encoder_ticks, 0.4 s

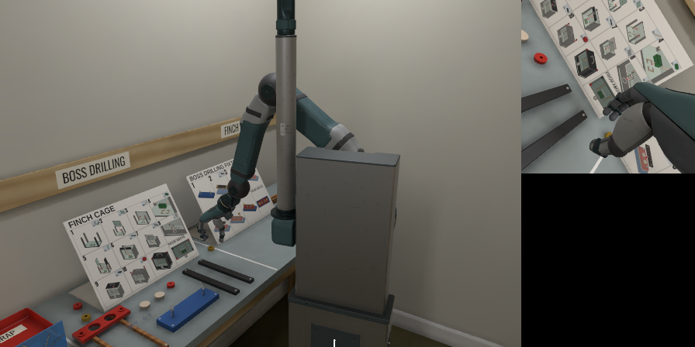R joints -85 44 120 -21 -12, 92 511 106, 13 1 -99, -9 100 -1, 46, tips 15 16 125, 21 77 126, 4 77 125. Torso joints 740. Base. Camera -1099 -208 798, 87 38 -31, 40 -92 -2
1078,2544,3409,1814,1910,46,15,16,125,21,77,126,4,77,125,740,0,0,2048

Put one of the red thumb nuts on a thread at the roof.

1075,2544,3409,1815,1912,46,15,16,125,21,77,126,4,77,126,740,-15,0,2046
